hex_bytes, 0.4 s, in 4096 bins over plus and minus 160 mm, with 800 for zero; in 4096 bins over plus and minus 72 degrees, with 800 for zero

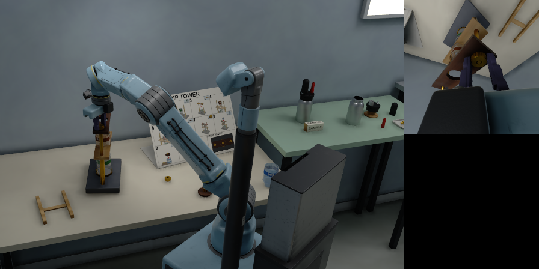R -312 867 1600, 1 100 0, -52 1 -85, 25. Base. Camera 1159, 3 49 87, 100 -6 0

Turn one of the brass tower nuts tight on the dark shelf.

84D80B7F98007FEB2EFFF800800800
